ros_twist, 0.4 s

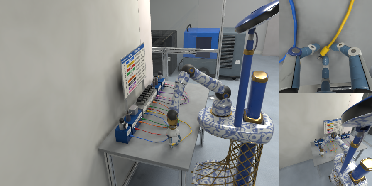R 360 328 835, -1 0 -100, -79 61 0, 33, tips 0 -25 146, 21 12 146, -22 13 146. Base. Camera 41 1607 1928, 36 -82 -45, -93 -36 -7

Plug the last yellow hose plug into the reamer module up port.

twist: {linear: {x: 0.000, y: 0.000, z: 0.000}, angular: {x: 0.00, y: 0.00, z: 0.00}}
gripper: {position: 0.024}
thumb: {thumb_x: 0.000, thumb_y: 0.013, thumb_z: 0.000}
index: {index_x: -0.008, index_y: -0.005, index_z: 0.000}
middle: {middle_x: 0.010, middle_y: -0.005, middle_z: 0.000}
cmd_vel: {linear: {x: 0.000, y: 0.000}, angular: {z: 0.000}}
